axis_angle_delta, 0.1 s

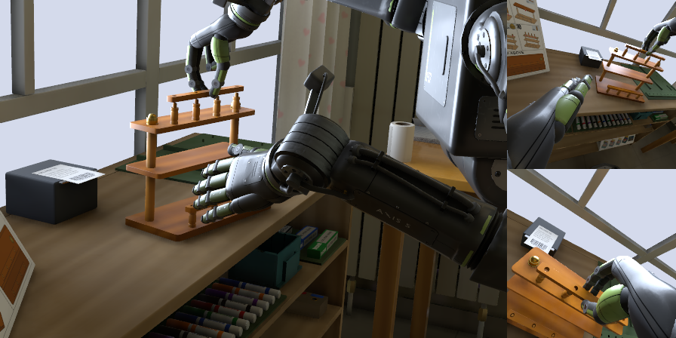R 456 -160 233, 2 -2 -100, 81 -58 2, 12, tips 15 34 124, 24 61 125, 6 60 125, -10 43 56, -22 42 51. L 336 203 158, -34 -74 -58, -93 37 7, 30, tips 56 -104 74, 27 -144 96, 4 -153 102, -18 -145 97, -40 -123 85. Base. Camera 372 1247 469, 0 -97 -26, -100 -1 6

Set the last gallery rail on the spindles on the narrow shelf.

right position: 0.0 0.0 0.0; rotation: -0.87 -0.50 0.07 0.2; gripper: 0.0; thumb: 0.1 1.1 -0.3; index: -0.1 -0.4 -0.1; middle: 0.0 -0.6 -0.2; ring: 0.0 0.0 0.0; little: 0.0 0.0 0.0
left position: 0.0 0.0 0.0; rotation: 0.58 -0.80 0.15 0.1; thumb: 0.0 0.0 0.1; index: 0.0 -0.1 -0.1; middle: 0.0 0.0 0.0; ring: 0.0 -0.1 0.0; little: 0.0 0.0 -0.1
base: 0.0 0.0 0.0
